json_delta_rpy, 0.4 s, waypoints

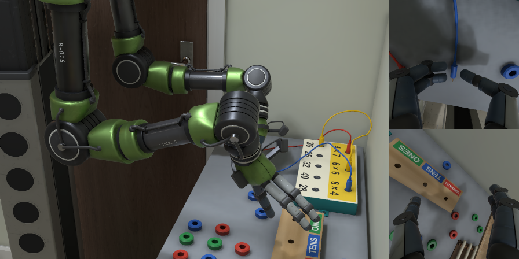R 466 -315 141, 58 -21 -79, 35 -81 47, 126, tips 0 -75 146, 12 74 147, -12 74 147. L 446 70 20, 0 0 -100, -8 -100 0, 21, tips 0 19 128, 12 -19 129, -12 -19 129. Base. Camera 294 -1109 713, -1 90 -44, 100 1 0

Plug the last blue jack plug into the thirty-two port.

{"right": {"position": {"x": 0.1, "y": 0.0, "z": 0.0}, "index": {"index_x": 0.0, "index_y": -0.1, "index_z": 0.0}, "middle": {"middle_x": 0.0, "middle_y": -0.1, "middle_z": 0.0}}, "left": {"position": {"x": -0.9, "y": 0.1, "z": -21.5}, "rotation": {"roll": 0.0, "pitch": 0.1, "yaw": -0.4}, "grip": 0.21, "thumb": {"thumb_x": 0.0, "thumb_y": 3.6, "thumb_z": 2.0}, "index": {"index_x": 0.0, "index_y": -1.5, "index_z": 1.0}, "middle": {"middle_x": 0.0, "middle_y": -2.5, "middle_z": 1.0}}}
